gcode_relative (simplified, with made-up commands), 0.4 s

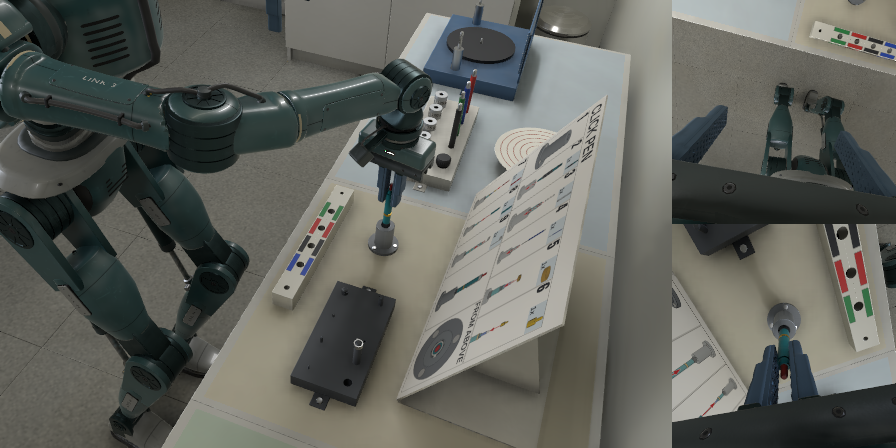R 536 46 118, 0 1 -100, -98 18 0, 12. L 305 178 337, 0 0 -100, 0 -100 0, 110. Base. Camera 696 -703 803, -22 67 -70, 94 35 4

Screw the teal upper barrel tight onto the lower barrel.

T1 G91 G1 X-0.1 Y-0.8 Z-0.2 A-0.4 B0.7 C-47.7 S0.0
